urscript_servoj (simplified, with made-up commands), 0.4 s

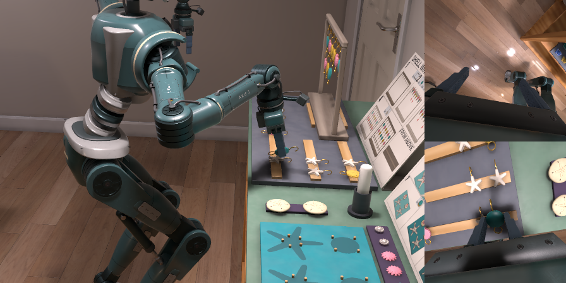R joints 114 113 -105 134 77 -90 -131, 289 -454 81, 25 -11 -96, -47 -88 -2, 38. L joints -4 108 5 111 106 -84 22, 362 431 130, 0 0 -100, 0 -100 0, 110. Torso joints 276. Base. Camera -469 -1621 722, 39 82 -41, 91 -42 2
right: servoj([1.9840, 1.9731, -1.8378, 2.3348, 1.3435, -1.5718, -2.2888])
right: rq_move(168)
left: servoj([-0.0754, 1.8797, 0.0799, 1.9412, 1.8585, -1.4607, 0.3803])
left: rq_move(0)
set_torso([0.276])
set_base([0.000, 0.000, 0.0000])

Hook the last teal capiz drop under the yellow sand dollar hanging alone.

right: servoj([1.9455, 1.7107, -1.8729, 2.4385, 1.0771, -1.4398, -1.9101])
right: rq_move(181)
set_base([0.000, 0.000, -0.0002])
